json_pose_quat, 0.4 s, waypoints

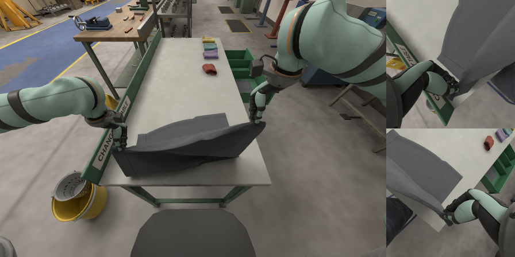R 375 -173 479, -53 0 -85, 85 0 -53, 0, tips 11 35 104, 18 41 105, 4 41 105. L 355 240 366, -57 0 -82, -82 0 57, 0, tips 13 -30 105, 18 -41 105, 3 -42 105. Base. Head 0 45. Camera 137 0 748, 61 0 -79, 0 -100 0
{"right": {"position": [0.375, -0.173, 0.479], "rotation": [0.196, -0.678, -0.681, 0.195], "gripper": 0.000, "thumb": [0.011, 0.035, 0.104], "index": [0.018, 0.041, 0.105], "middle": [0.004, 0.041, 0.105]}, "left": {"position": [0.355, 0.240, 0.366], "rotation": [0.211, 0.676, -0.674, -0.211], "gripper": 0.000, "thumb": [0.013, -0.030, 0.105], "index": [0.018, -0.041, 0.105], "middle": [0.003, -0.042, 0.105]}, "base": [0.000, 0.000, 0.000], "head": [-0.001, 0.785]}

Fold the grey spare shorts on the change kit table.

{"right": {"position": [0.373, -0.175, 0.501], "rotation": [0.212, -0.673, -0.676, 0.211], "thumb": [0.019, 0.072, 0.080], "index": [0.014, 0.015, 0.088], "middle": [0.004, 0.029, 0.097]}, "left": {"position": [0.353, 0.243, 0.376], "rotation": [0.228, 0.670, -0.668, -0.227], "thumb": [0.019, -0.071, 0.080], "index": [0.014, -0.014, 0.088], "middle": [0.004, -0.028, 0.097]}}
